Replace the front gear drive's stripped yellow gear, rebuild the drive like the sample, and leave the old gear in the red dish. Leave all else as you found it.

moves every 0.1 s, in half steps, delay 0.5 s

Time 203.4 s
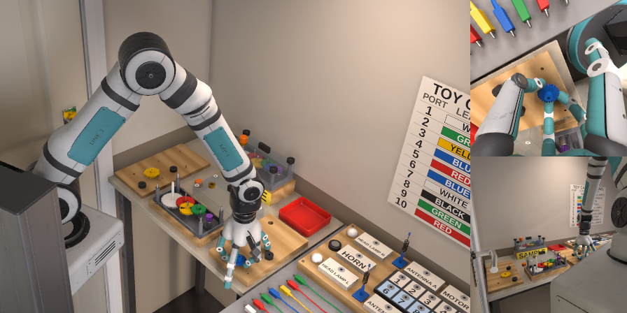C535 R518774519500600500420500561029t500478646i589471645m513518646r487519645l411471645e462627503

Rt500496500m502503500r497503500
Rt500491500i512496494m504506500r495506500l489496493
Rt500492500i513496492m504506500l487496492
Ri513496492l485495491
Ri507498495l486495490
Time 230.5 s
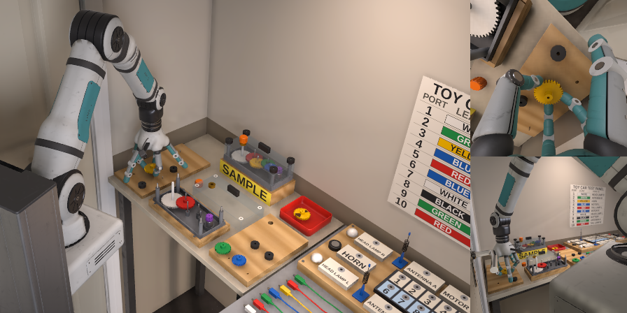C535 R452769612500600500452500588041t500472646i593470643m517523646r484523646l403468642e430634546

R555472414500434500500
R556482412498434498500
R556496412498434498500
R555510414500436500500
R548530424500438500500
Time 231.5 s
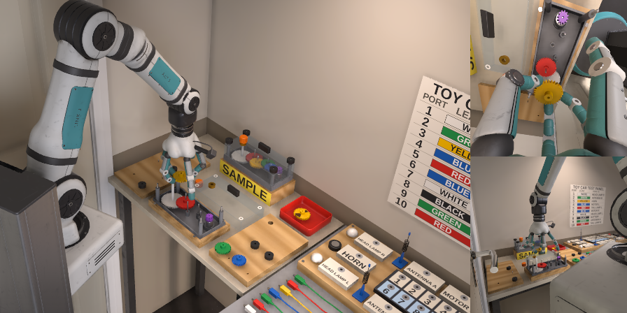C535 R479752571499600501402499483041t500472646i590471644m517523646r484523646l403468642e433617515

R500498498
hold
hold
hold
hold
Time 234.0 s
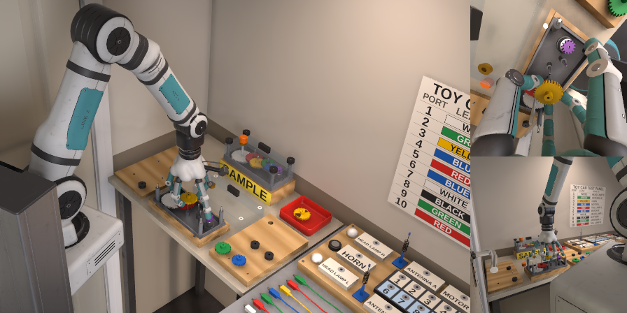C535 R482762567500600499406500466040t500472646i589471645m517523646r483522646l403468642e439620519

R503500497
R504498499
R502498500
R500498502
R498498502
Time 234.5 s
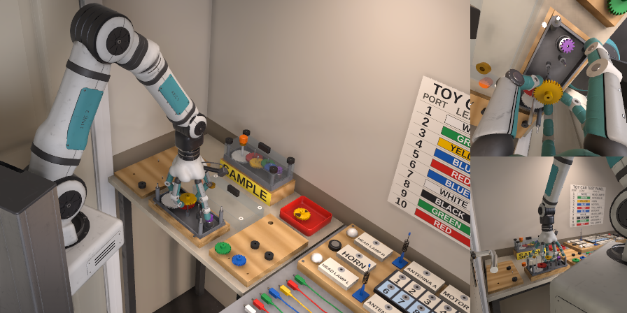C535 R482762566500600499406500466041t500471646i589471645m516523646r483522646l403468642e439620519

hold
R498500498
hold
R499500496m495492497r506492497
hold
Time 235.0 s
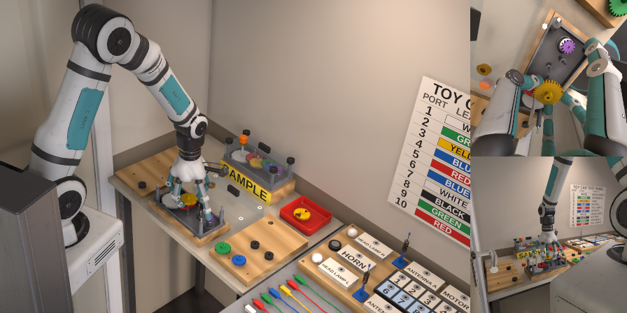C535 R482762566500600499406500466041t500472646i589471645m516523646r483522646l403468642e439620519

R500500498
hold
hold
R500516498
R500532498
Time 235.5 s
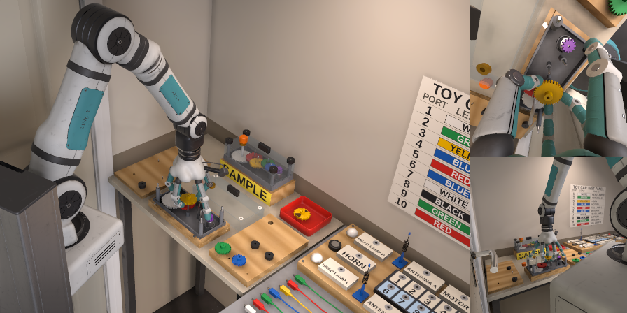C535 R482763566500600499406500466041t500472646i589471645m517523646r483523646l403468642e439620519

R500538498502500500500
R500534498m493491496
R500520498
hold
hold
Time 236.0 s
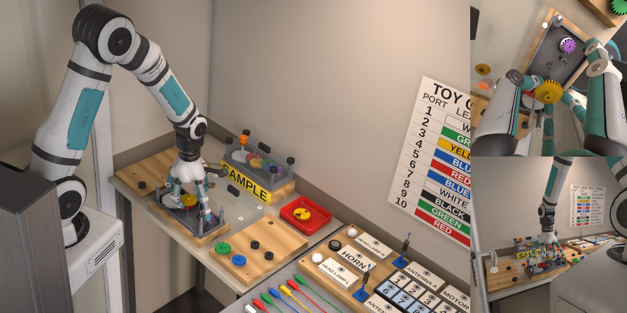C535 R482765566500600499406500466041t500472646i589471645m517523646r484523646l403468642e441622522

hold
R500500498
Rt500506498m497496498r503496498l499500499
R500498498t500499500m500499500r500499500l499500500
Rm500501500r500501500
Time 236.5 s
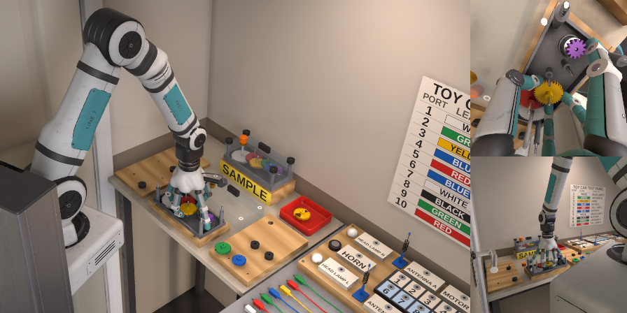C535 R482771566500600500406500466041t500472646i589471645m517523646r484523646l402468642e444624524

Rm500501500r499501500l499499499
Rt500500499m500501500
Rt500499500i502500499m501501500r499501500l499500500
Rt500497500m502502500r498502500
Rl499500500
Ri507498496m501502500r498502500l496499497
Ri513495492r499502500l494498496
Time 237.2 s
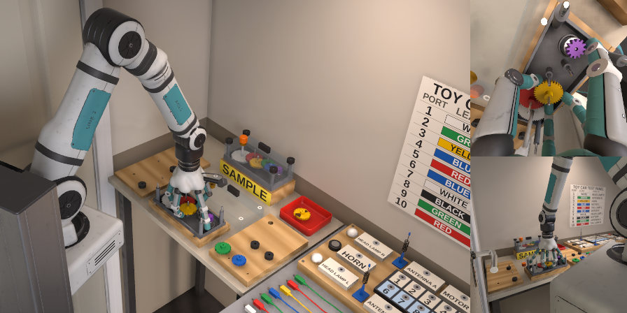C535 R482771566500600500406500466044t500470646i589471645m518524647r483524647l403468642e444624524

Rt500500501i515495490l492497494
R500498498t500499501i512496491l492497494
R500488498i510497492l494498495
R500472498i507498494l496499496
R501450496500502502500l496499497
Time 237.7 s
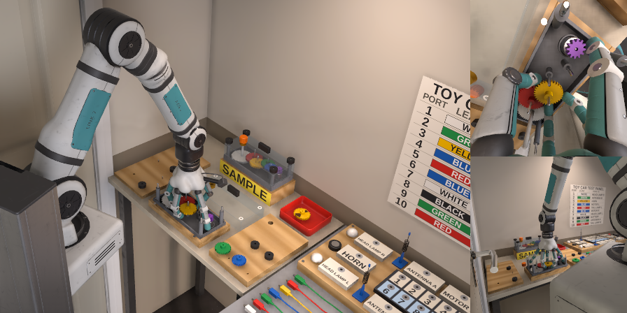C535 R482771566500600500406500466050t500467646i594470643m520527647r481526647l400468640e444624524

R503432493500506502500
R511428483500528500500i501499499l497499497
R524436462500564500500l496499497
R538452442500588500500
R548470432500594500500
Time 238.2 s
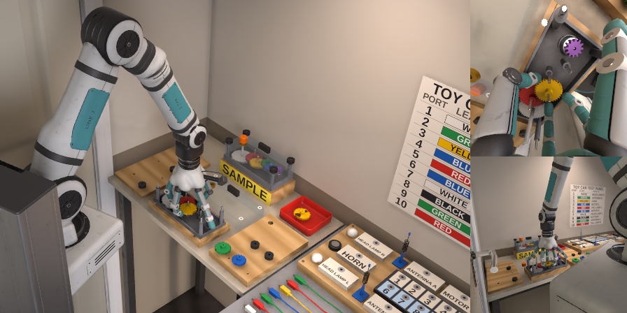C535 R482767566500600500406500466051t500466647i611464631m520527647r480527647l393465635e441621521

R551488427498596500500l496499496
R551500425498596500500
R549512426498596500500l496499496
R547524428500596500500
R543536435500596498500l496498496
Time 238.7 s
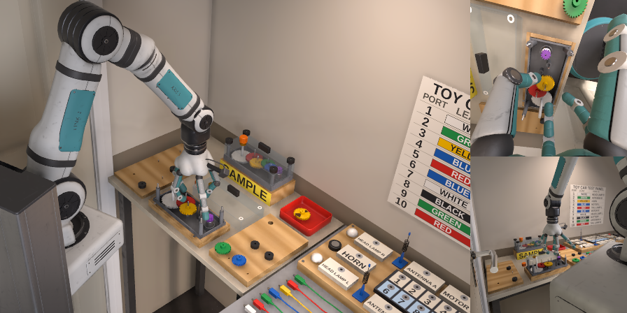C535 R487752559500600501400500509052t500466647i612463629m520527647r480528647l392465633e435616510

R537548445498592498500
R526552459498574500500
R514548479500546500500l496499496
R504532491500522498500
R501512496500508498500l497499497
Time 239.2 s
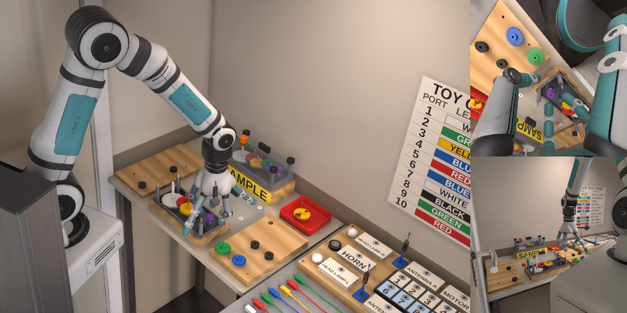C535 R501753539500600501448499585052t500466647i612463629m520527647r480528647l391465633e440617505

Rl497499497
hold
R498500500
hold
hold
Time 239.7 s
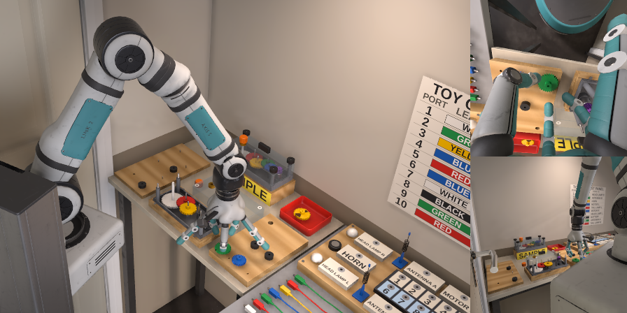C535 R508766530500600500503500600052t500466647i612463629m520527647r480528647l389464631e451621506

hold
hold
hold
R498498498
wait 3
R498514500
R498530500
R498534500
